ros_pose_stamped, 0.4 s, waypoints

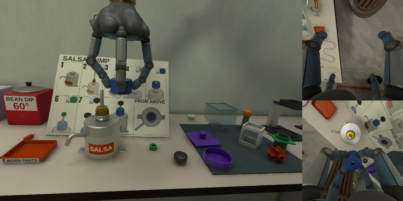R 490 88 990, 1 0 -100, -33 -94 -1, 47, tips 0 -32 178, 34 0 178, 1 34 178, -33 1 178. L 338 480 1086, 8 -3 -100, -91 -40 -6, 195, tips 0 110 179, 110 0 179, 0 -110 179, -110 0 179. Base. Camera 103 217 1062, 83 -48 -28, -48 -87 7
right_pose: {position: {x: 0.4902, y: 0.0884, z: 0.9905}, orientation: {x: -0.986, y: 0.169, z: -0.003, w: 0.002}}
right_gripper: {position: 0.0465}
right_thumb: {thumb_x: 0.0000, thumb_y: -0.0319, thumb_z: 0.1778}
right_index: {index_x: 0.0336, index_y: 0.0001, index_z: 0.1780}
right_middle: {middle_x: 0.0006, middle_y: 0.0342, middle_z: 0.1784}
right_ring: {ring_x: -0.0326, ring_y: 0.0008, ring_z: 0.1777}
left_pose: {position: {x: 0.3380, y: 0.4800, z: 1.0861}, orientation: {x: -0.836, y: 0.547, z: -0.042, w: 0.007}}
left_gripper: {position: 0.1954}
left_thumb: {thumb_x: 0.0000, thumb_y: 0.1098, thumb_z: 0.1788}
left_index: {index_x: 0.1099, index_y: 0.0000, index_z: 0.1788}
left_middle: {middle_x: 0.0000, middle_y: -0.1099, middle_z: 0.1788}
left_ring: {ring_x: -0.1099, ring_y: 0.0000, ring_z: 0.1788}
base: {forward: 0.0000, left: 0.0000, turn_left: 0.000}

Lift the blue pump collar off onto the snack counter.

right_pose: {position: {x: 0.4231, y: 0.0435, z: 0.8984}, orientation: {x: -0.976, y: 0.219, z: 0.001, w: 0.000}}
right_gripper: {position: 0.0320}
right_thumb: {thumb_x: 0.0000, thumb_y: -0.0033, thumb_z: 0.1608}
right_index: {index_x: -0.0083, index_y: 0.0001, index_z: 0.1511}
right_middle: {middle_x: 0.0003, middle_y: -0.0099, middle_z: 0.1507}
right_ring: {ring_x: 0.0083, ring_y: 0.0014, ring_z: 0.1508}
left_pose: {position: {x: 0.3382, y: 0.4802, z: 1.0858}, orientation: {x: -0.836, y: 0.547, z: -0.042, w: 0.007}}
base: {forward: 0.0000, left: -0.0001, turn_left: 0.000}
